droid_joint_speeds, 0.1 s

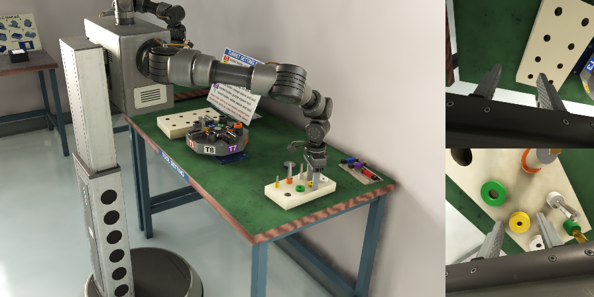R joints 87 52 -123 78 -55 5 -36, 515 -491 53, 0 0 -100, 42 91 0, 53. L joints 114 57 -122 118 -74 6 -34, 441 399 232, 0 0 -100, -3 -100 0, 58. Torso joints 814. Base. Camera -513 -1501 889, 48 75 -45, 84 -54 0

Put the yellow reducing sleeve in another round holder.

[-0.01, -0.02, 0.00, -0.04, 0.01, 0.02, -0.02, 0.52, 0.00, -0.01, 0.00, -0.01, 0.00, 0.00, 0.00, 0.47, 0.000, 0.000, 0.000, 0.00]
